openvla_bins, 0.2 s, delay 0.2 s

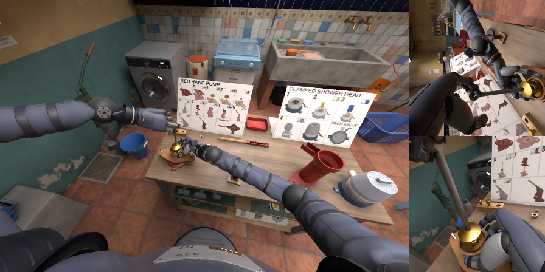R -137 72 686, -82 41 40, -7 -76 64, 37, tips 14 12 124, 14 81 125, 6 45 62, -10 43 56, -22 42 51. L -150 -44 558, 21 -6 98, -96 -23 19, 39, tips 15 -21 124, 24 -69 123, 6 -82 127, -10 -40 66, -21 -39 59. Base. Head 5 50. Camera 647, 0 -64 -76

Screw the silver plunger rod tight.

128 128 128 128 128 128 57 128 128 128 128 128 128 128 128 128 128 128 128 128 128 128 129 128 128 127 126 125 104 128 128 128 128 127 128 128 131 126 128 128 128 128 128 128 128 128 128 128 128
